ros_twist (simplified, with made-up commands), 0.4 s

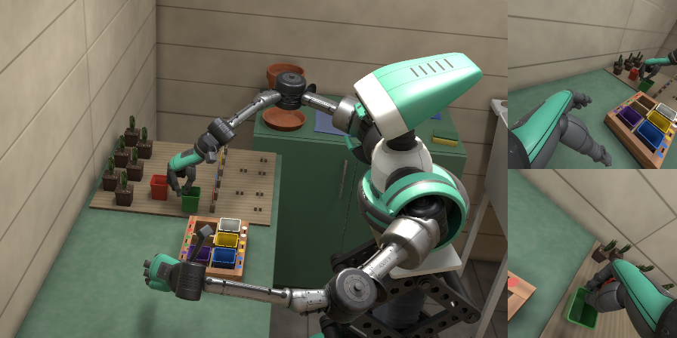R 618 -153 932, 0 0 -100, 99 -14 0, 0, tips 15 37 125, 24 51 126, 7 53 125, -10 40 65, -21 39 59. L 622 251 983, -34 -61 -72, -87 49 0, 96, tips 15 12 123, 21 -106 124, 4 -106 125, -13 -107 122, -28 -104 102. Base. Camera 632 1388 1964, -12 -84 -52, -99 9 7

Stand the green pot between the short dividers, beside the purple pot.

right_twist: {linear: {x: -0.019, y: 0.139, z: 0.108}, angular: {x: 0.00, y: 0.00, z: -0.02}}
right_gripper: {position: 0.000}
right_thumb: {thumb_x: 0.002, thumb_y: 0.014, thumb_z: -0.004}
right_index: {index_x: -0.003, index_y: -0.006, index_z: -0.001}
right_middle: {middle_x: 0.001, middle_y: -0.007, middle_z: -0.004}
right_ring: {ring_x: 0.000, ring_y: 0.000, ring_z: -0.006}
right_little: {little_x: 0.000, little_y: 0.000, little_z: -0.003}
left_twist: {linear: {x: 0.000, y: 0.000, z: 0.000}, angular: {x: 0.00, y: 0.00, z: 0.00}}
left_gripper: {position: 0.096}
left_thumb: {thumb_x: 0.000, thumb_y: 0.000, thumb_z: 0.000}
left_index: {index_x: 0.000, index_y: 0.000, index_z: 0.000}
left_middle: {middle_x: 0.000, middle_y: 0.000, middle_z: 0.000}
left_ring: {ring_x: 0.000, ring_y: 0.000, ring_z: 0.000}
left_little: {little_x: 0.000, little_y: 0.000, little_z: 0.000}
cmd_vel: {linear: {x: 0.000, y: 0.000}, angular: {z: 0.000}}
